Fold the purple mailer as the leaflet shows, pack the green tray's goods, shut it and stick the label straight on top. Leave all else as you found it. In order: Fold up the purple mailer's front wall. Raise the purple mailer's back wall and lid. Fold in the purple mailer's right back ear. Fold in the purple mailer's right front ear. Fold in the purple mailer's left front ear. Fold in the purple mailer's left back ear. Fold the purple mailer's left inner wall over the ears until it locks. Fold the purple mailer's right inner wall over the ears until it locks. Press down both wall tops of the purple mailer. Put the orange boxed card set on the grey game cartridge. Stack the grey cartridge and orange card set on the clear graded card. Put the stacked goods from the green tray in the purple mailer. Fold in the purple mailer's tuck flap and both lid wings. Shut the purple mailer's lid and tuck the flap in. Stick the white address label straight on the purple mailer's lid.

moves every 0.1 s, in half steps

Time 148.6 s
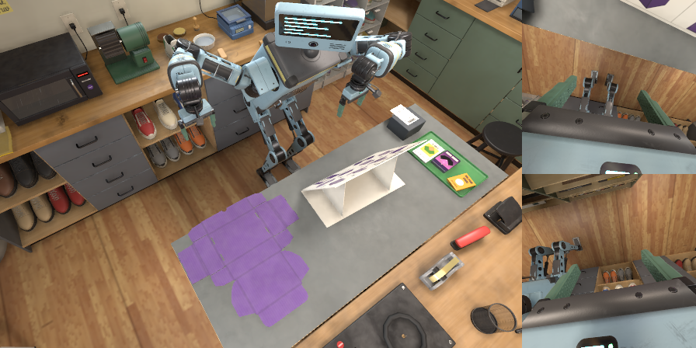C557 R445725439500600501419500442110e427690511 L601734478501600501419501442110e653692533

hold
R500496500 L500496500
R500488500e495496497 L500486500e502508493
R500476500e491490496 L500474500e505506488
R500466500e489478497 L500466500e501494489
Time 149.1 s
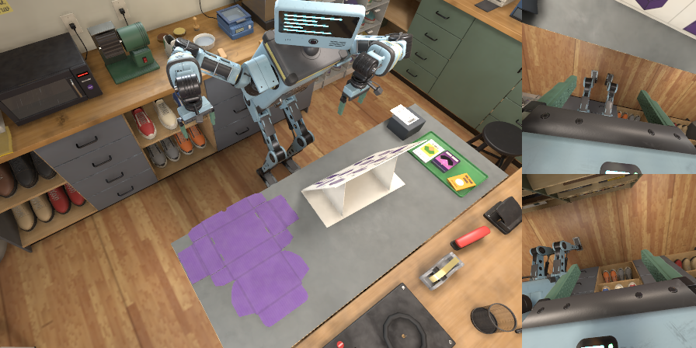C557 R445721439500600500419500442110e427688511 L601730478501600501419501442110e653693532

R498458501e491470496 L501456502e498484492
R499448502499500498500e493466496 L501446502499500498500e496478493
R501444502e494464495 L498446501e493472496
R500452500e494464495 L498452501e493470498
R500458500e493466496 L500456500e496470499
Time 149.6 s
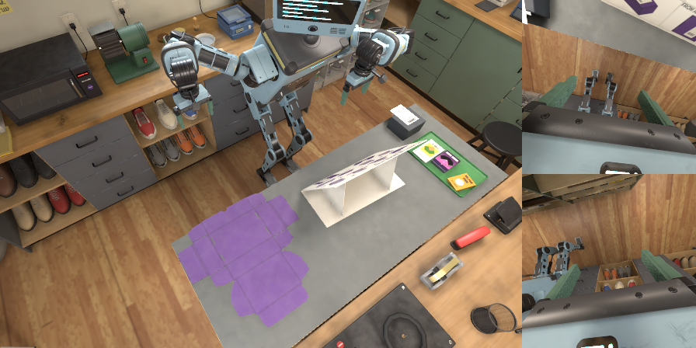C557 R445708439501600500419501442110e425679509 L601716478501600500419501442110e652686531

R500458500498500501500e493466498 L500458500498500501500e496468501
R500460500e493466498 L500460500e496470501
R500460500e493466496 L500458500e494468502
R500460500e491466496 L500460500e492464502
R500460500e491466496 L500460500e493464504
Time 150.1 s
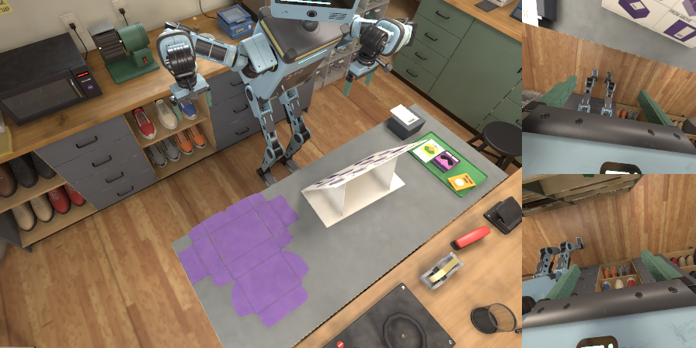C557 R445696439501600499419500442110e423670509 L601705478501600499419500442110e651677531

R498460501e491464496 L498458501499500498500e490464503
R499460502e489464497 L499458502e489466505
R501458502e489464497 L500458500e490464507
R500460500e488466495 L500460500e488466508
R499464498e488468493 L500464500e488468508
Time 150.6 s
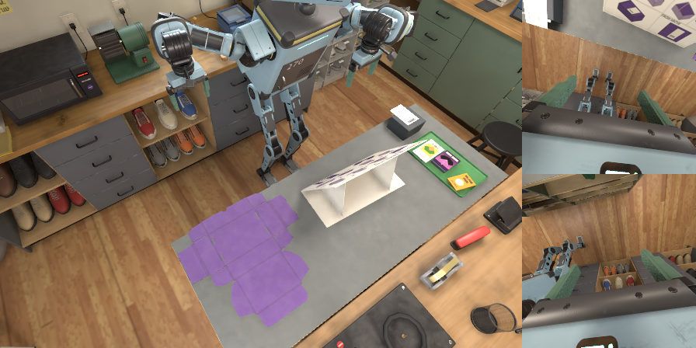C557 R445685440500600499419500442110e420660507 L601693479502600499418501442110e648668533

R499464498e486468494 L500466500e486470510
R502468499e485470490 L502470499e482474511
R503476497e484474488 L501480498501500502500e481480514
R503488497502500501500e492484486 L503494495503500503500e485498504
R503500495 L503506495e493514496
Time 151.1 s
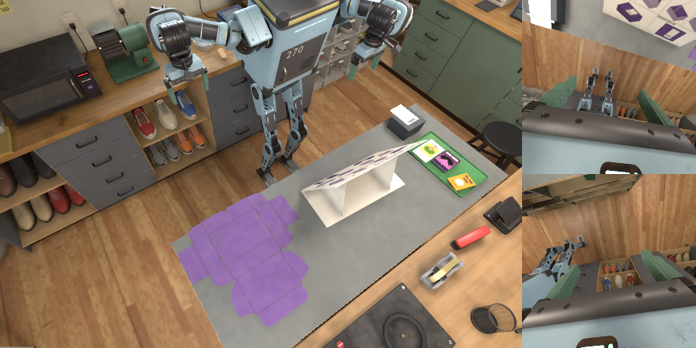C557 R445679439500600500419500442110e416653505 L601688478500600501418500442110e643662536

hold
R500496500500500500500
hold
L499496502
hold
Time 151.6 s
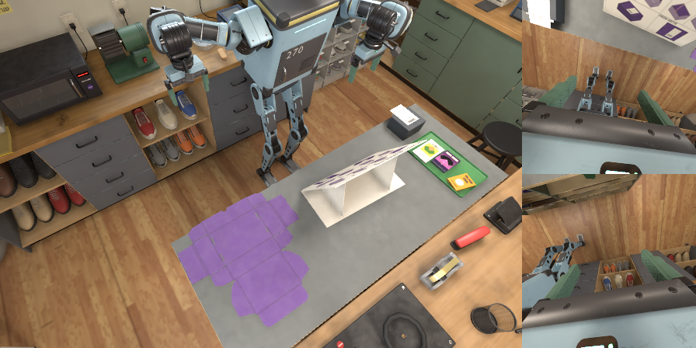C557 R445679439500600501419500442110e416653504 L601688478500600501418501442110e643664535

B500499500
B500497500
B500495501
B500494501
B500492501
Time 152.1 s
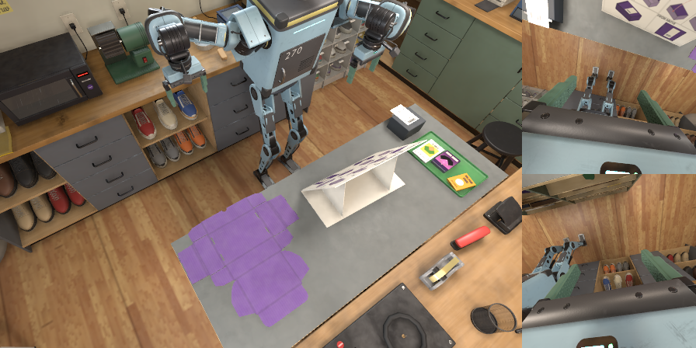C557 R444679437500600501419500442110e415653503 L600688477500600500419501442110e642664534

B501490501
B501488501
B500487501
B500485502
B500483502
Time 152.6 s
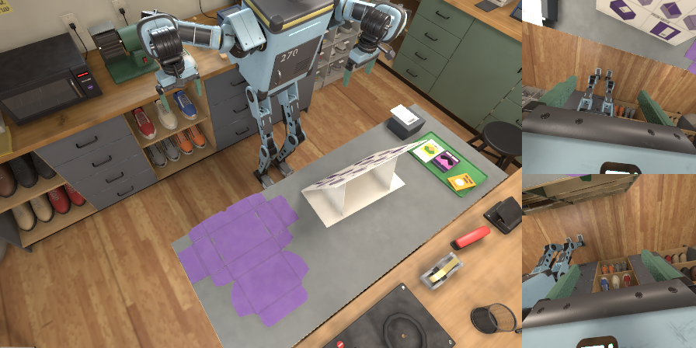C557 R439679433500600501419500441110e410653498 L595688473500600500419501441110e637664531

B501482502
B501480502
B501479503
B500477503
B500476503
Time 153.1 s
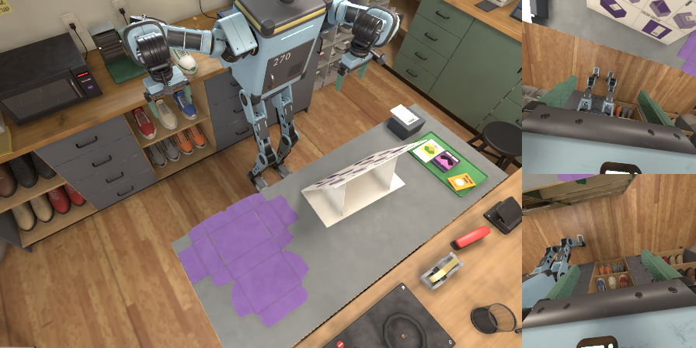C557 R431679425500600501420500440110e402653490 L586688466500600500420501441110e628664525

B501474503
B501473503
B501472503
B501471503
B501469503
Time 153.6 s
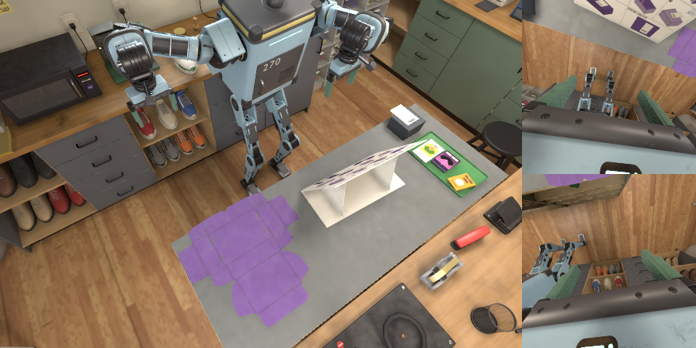C557 R420679414500600501420500439110e391653479 L575688458500600500420501440110e617664517

B501468503
B501467504
B501466504
B501465504
B501464504
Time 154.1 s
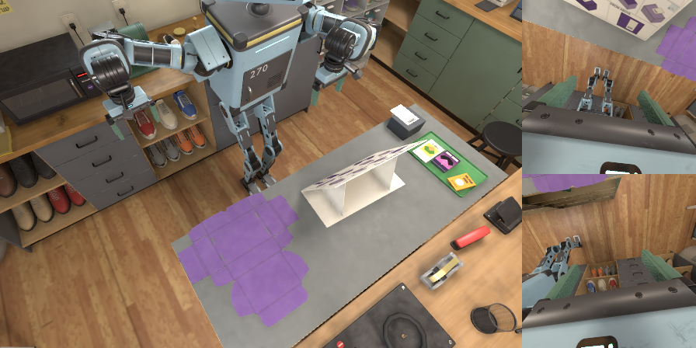C557 R409679402500600501421500438110e377653466 L564688448500600500421501439110e603664506

B501463504
B501463504
B501462504
B502461505
B502461505
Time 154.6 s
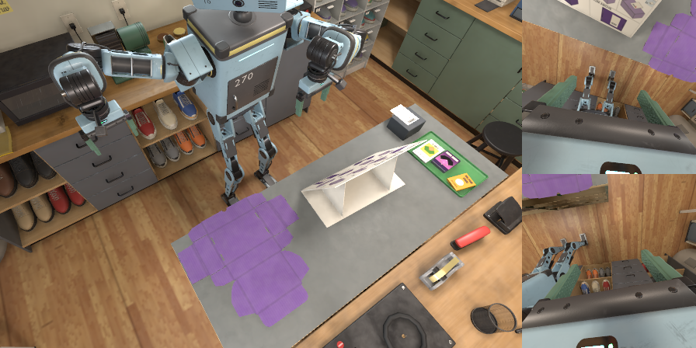C557 R394679386500600501422500437110e363653451 L548688434500600500422501437110e587664495

B501461505
B501460504
B501460504
B501459504
B501459505
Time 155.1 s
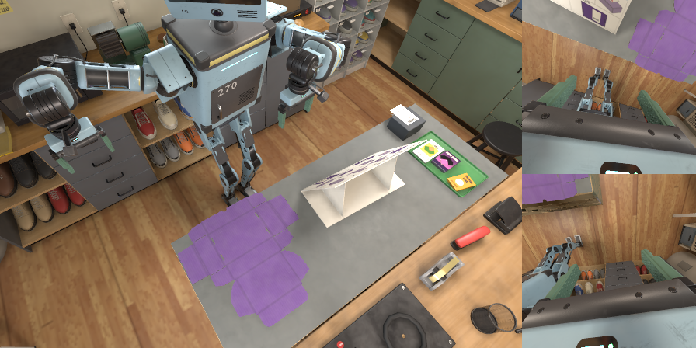C557 R380679370500600501423500436110e347653434 L532688421500600500423501436110e571664482

B502459505
B502459505
B501460505
B501460504
B501460504
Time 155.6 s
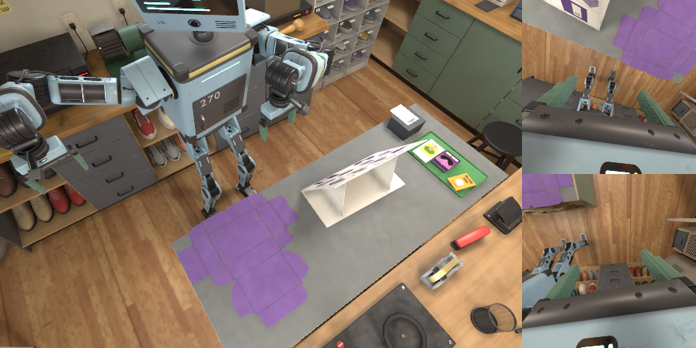C557 R365679354500600501425500434110e332653417 L517688407500600500424501435110e555664469

B501460505
B501460505
B501461504
B502462504
B502462504
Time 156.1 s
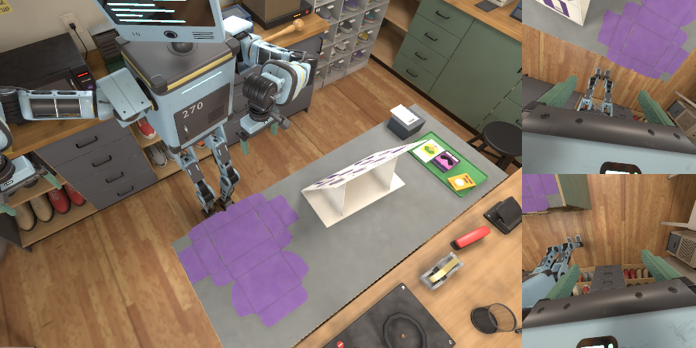C557 R352679338500600501426500433110e318653401 L503688394500600500425501433110e540664456

B501462504
B501463504
B501464504
B501465504
B501466504
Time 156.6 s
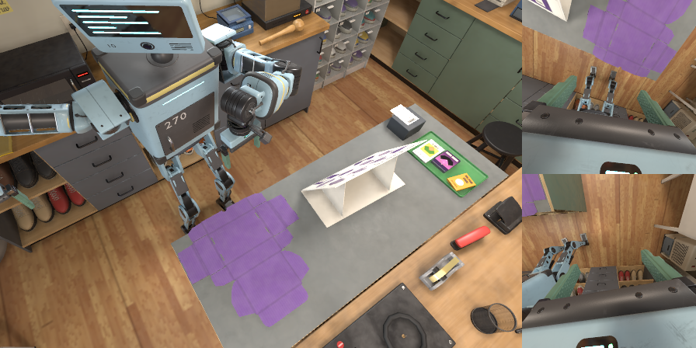C557 R340679323500600501427500432110e304653385 L490688381500600500426501432110e525664444

B501468504
B501469504
B501469504
B501470503
B501472503
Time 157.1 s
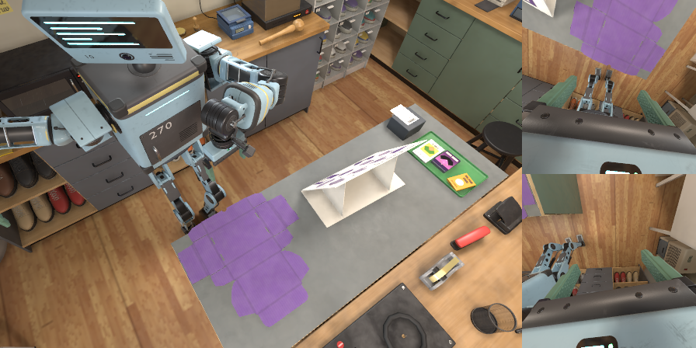C557 R330679310500600501428500431110e293653371 L479688370500600500427501431110e513664433

B501474503
B501475503
B500476503
B500477503
B501479502
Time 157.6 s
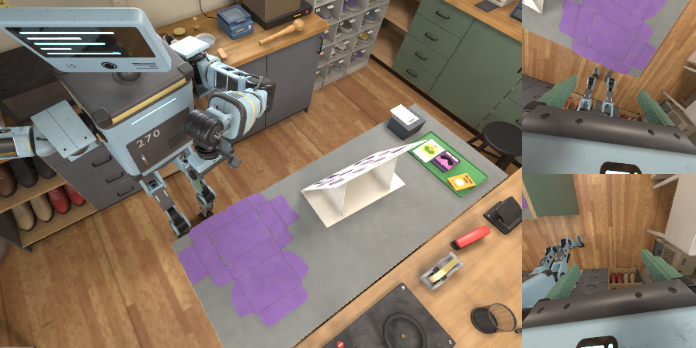C557 R323679300500600501428500430110e284653360 L471688362500600500428501430110e504664425

B501480502
B501482502
B500484502
B500485501
B500487501
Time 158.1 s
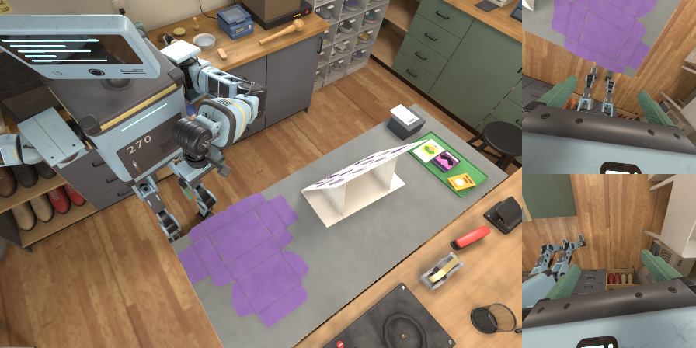C557 R316679292500600501429500430110e278653352 L465688355500600500429501430110e497664419

B501489501
B501490502
B500492501
B500494501
B500496500
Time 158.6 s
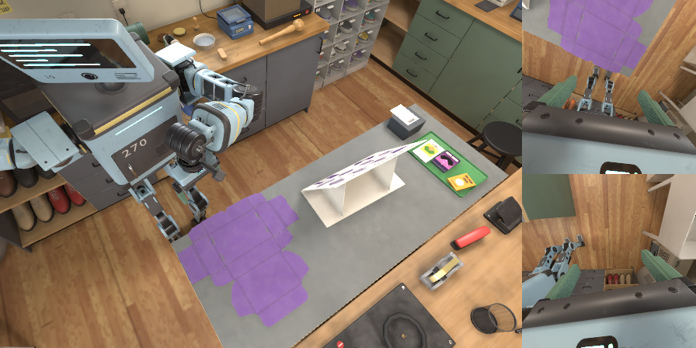C557 R314679289500600501429500429110e275653348 L462688352500600500429501430110e494664416

B500497500
hold
hold
hold
R505500503499498498500 L502502501500502500500
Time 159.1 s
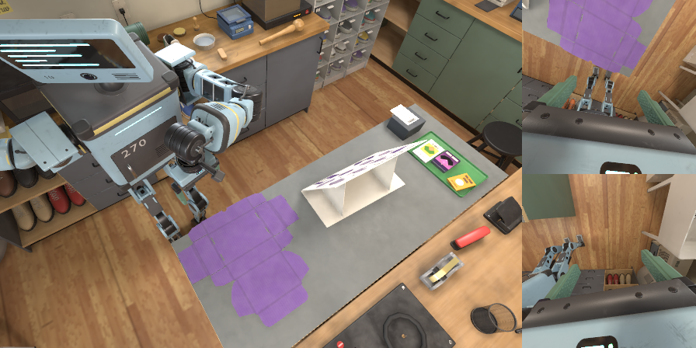C557 R314679288500600501429500429110e275653348 L462688352500600500429501430110e494664415

R531508508503492489500e500500500 L514512498498512501500e509498510
R563516515506484477500e500510494 L529526494496522501500e516496520
R595526525510478470500 L547538490494532502500e522496527
R616536527513474467500 L555544490494540502500e524496533
R622548525521472471500 L558548493494542502500e523502531
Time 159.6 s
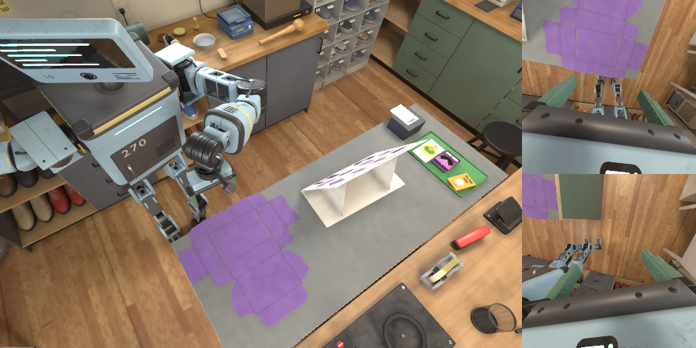C557 R333685293520598509443519420110e275658343 L471696350499600497414498448110e498663421

R618554520525474480500 L558550493494542500500e524518526
R606556515524476491500 L555548496495540497500
R598554513520478498500 L550544500495536497500
R589548514518480503500 L545538504495532497500
R582544516515482508500e594610416 L539536505497530497500
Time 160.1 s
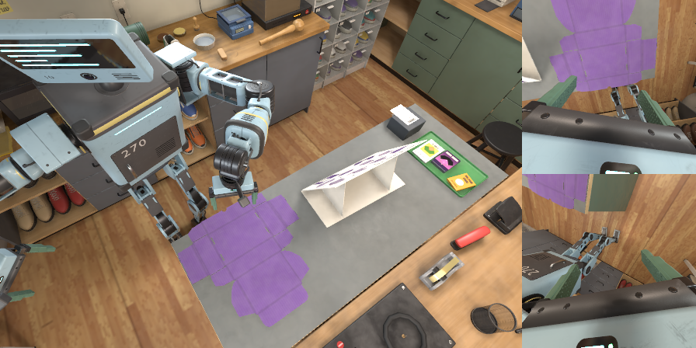C557 R363700297521591536465541416110e291679319 L486709350498600493401497485110e504670427

R580542516512482511500e596580435 L538534503497528497500
R578536519506480513500e589540449 L537532504497526497500
R575538522503480516500e582514460 L538534508496526495500
R573536522501480516500e580498466 L536532508496526495500
R581540527500478521500e592492467 L541538511498530494500
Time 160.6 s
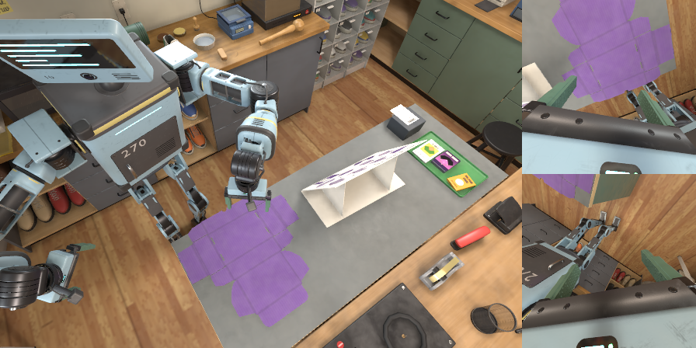C557 R384711303501591542475541413110e314690305 L496718352500600491401501511110e508675432

R597548534493474527500e617484466 L546546514498536494500
R610556541484468532500e638474472 L553552518498538494500
R613556546473466531500e650456486 L554552522498540492500
R609558545466464527500e651440502 L555550524497540490500
R605564538461460517500e645438518 L550552527500540492500
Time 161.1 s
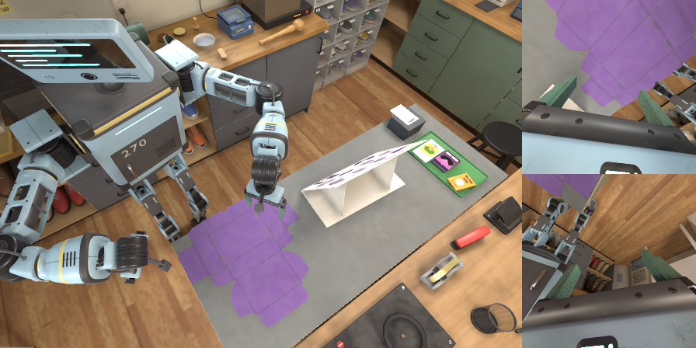C557 R413727313465592518496517402110e352680299 L510732357502599489412507546110e512682439

R606568529463458502500e630442531 L548552528500540492500
R607572523471456486500e601468531 L548552530502540491500
R606574521483452470500e569504524 L547552532501540489500
R609574523494448458500e539536512 L545550533501542489500
R603562524501450454500e518548503 L541542532502538491500
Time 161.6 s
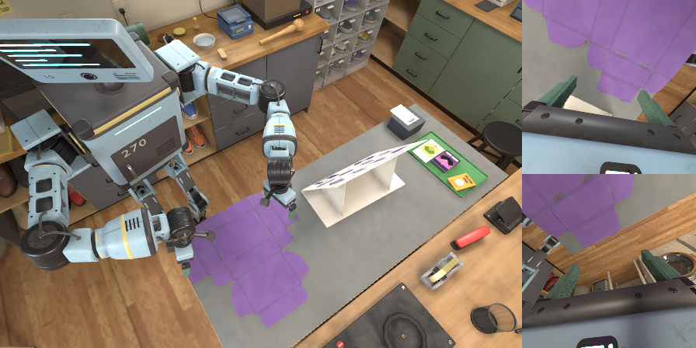C557 R443745319487598487539493408110e377675305 L523746365506599488436513576110e514688448

R588548522505456459500 L532540530502530493500
R563530517504468470500 L523526521503522495500
R530512510503484482500 L511510509
R505504503502496493500 L502504501499502498500
R498502499
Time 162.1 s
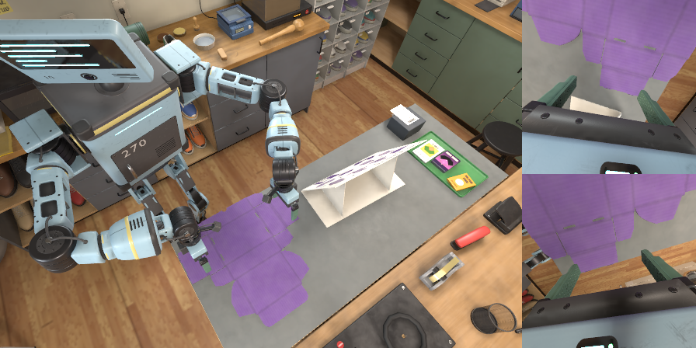C557 R453751322507599488553486417110e378682305 L527751369508599488447514584110e515690452

hold
hold
hold
R507528473497500497483 L517526479495500497483
R515556446492500494467 L534552459493500496467
R518570434490500495500 L542568450492498494500
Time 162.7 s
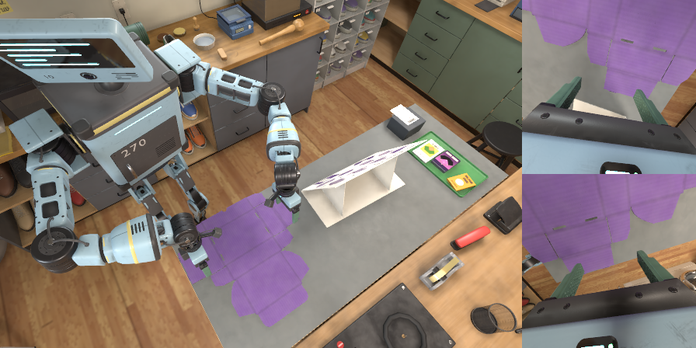C557 R455757316509598485553483417089e378686305 L531757365509599486448517583087e514694448

R520564434490500493471 L544564450490498493473
R519562436490500493500 L542564452488500493500
R516562441490500493500e509528508 L538564458490500493500
R508560464493500496500 L524560474494500493500
R502552491 L508552491497500497500
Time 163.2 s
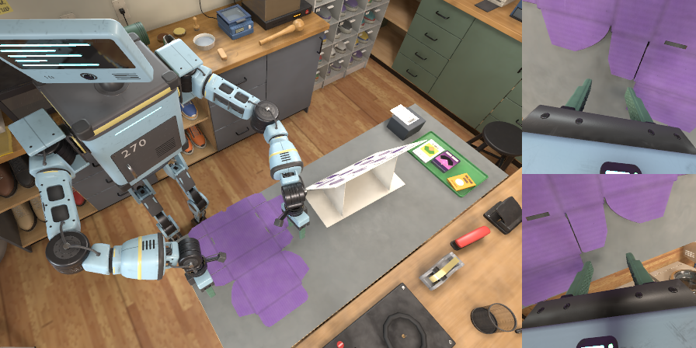C557 R459774301514596477552473419060e379694307 L540774353514596478448527581060e508703437

R496530507 L497532505
R493508512 L493512512
hold
R495510510
hold
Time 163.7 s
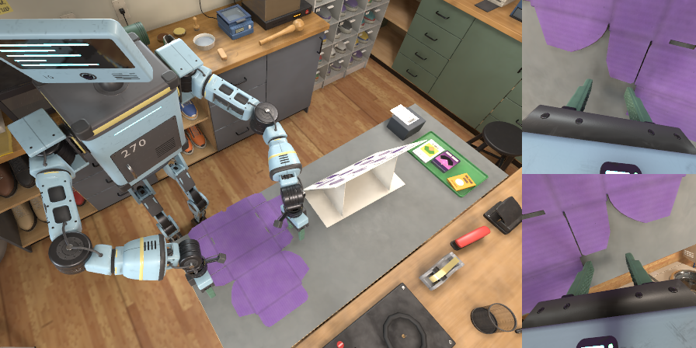C557 R458777301515596476551472419058e379696307 L540776353516596476449529581058e508704437

hold
R485510500501492502500 L471512515502492501500
R475508493501486502500 L445512520502486501500
R466508483501486504500 L428510519501486504500
R461506474499486504500 L423510514501486504500
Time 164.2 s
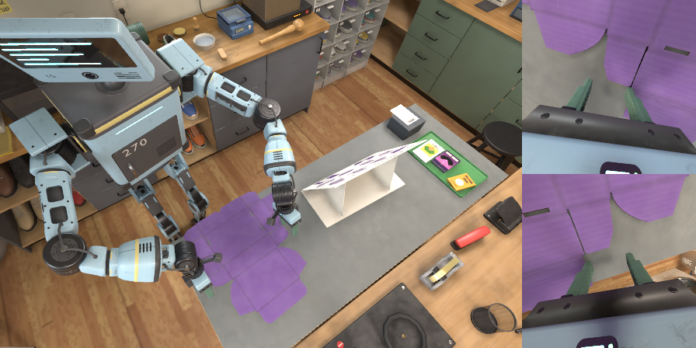C557 R456777301518596479558473423060e376696305 L531776358517596478442528576060e510704443

R463506467497484503500 L424508510501486504500
R467504466497484503500 L439506513501484502500e504498515
R472504469497486503500 L444506514500484500500
R476502474498486501500 L446504514500486500500
R482502482498490501500 L463504509
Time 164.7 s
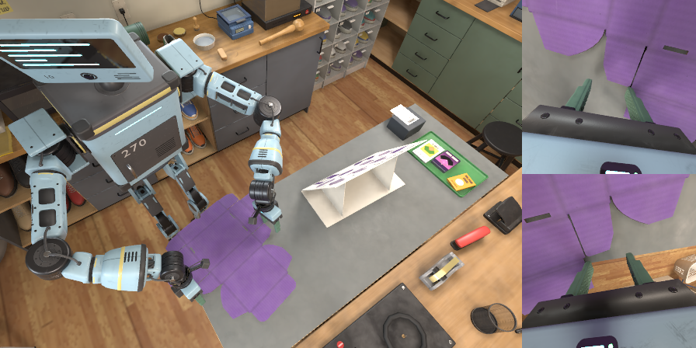C557 R448777294520596481567473431060e367695302 L515776361519596481433527569060e511705446

R491502490 L487504504500496500500
L498504501
hold
hold
hold
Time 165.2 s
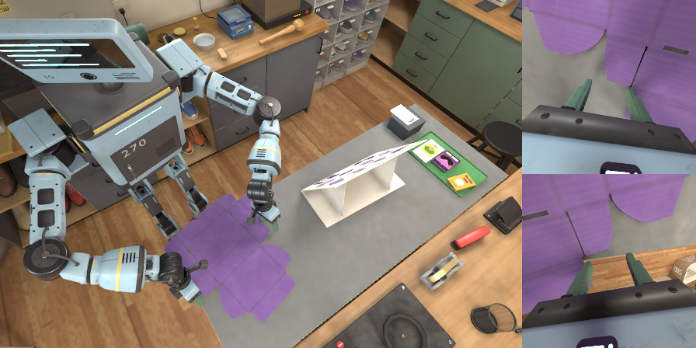C557 R448777294520596480568472432060e366695302 L514776361520596481432527568060e511705446

R501470498502502499500 L498472501498502501500
R503440497504506501495e496466495 L495444504496506499495
R503444497511522501500e501470498 L473448520480522497500
R500474500519538501500e506490500 L441480540468538497500
R500486500525548501495 L422496556457548496495
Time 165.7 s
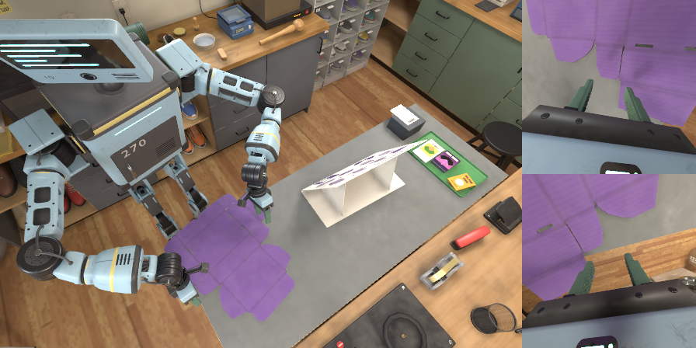C557 R448767293516598487553480417050e366690302 L506767367515591461447541574050e515702459

R503482495529556500500 L410494562448558494500
R503484495534562501495 L397492567444564493495e486510646
R501484498535564500500 L391494569442566494500e476504634
R501482498533564499495 L394496564443564491497
R501488496532560501500 L404502555450554485500
